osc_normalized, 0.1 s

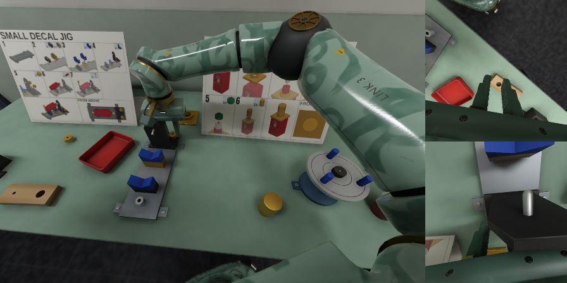R 578 0 841, 1 -1 -100, 26 97 -1, 25. L 397 319 986, 0 1 -100, -9 100 1, 20. Base. Camera 213 -23 1208, 61 -19 -77, -31 -95 0

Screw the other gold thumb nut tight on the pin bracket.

[0.001, 0.005, 0.001, -0.007, 0.003, -0.306, 0.69, 0.000, 0.000, 0.000, 0.000, 0.000, 0.000, 0.64, 0.000, 0.000, 0.000]
